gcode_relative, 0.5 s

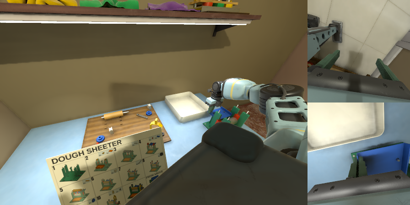R 347 -731 932, -1 0 -100, -25 -97 0, 3. L 14 323 417, -1 0 -100, 2 100 0, 110. Base. Camera 105 -49 1443, 67 -46 -59, -57 -82 0

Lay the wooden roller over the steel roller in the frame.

T1 G91 G1 X-1.0 Y0.3 Z1.4 A0.0 B0.0 C0.0 S13.0
